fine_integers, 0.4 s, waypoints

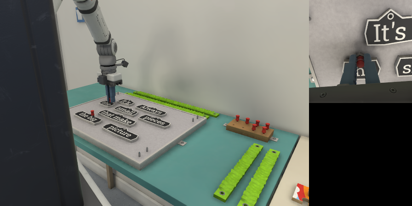R 478 -412 842, 0 -1 -100, -97 -24 0, 12. Base. Camera -386 -16 1183, 75 -55 -36, -59 -81 0
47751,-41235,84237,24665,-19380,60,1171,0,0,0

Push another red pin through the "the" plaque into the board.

47765,-41241,84314,24665,-19380,57,2572,10,0,5
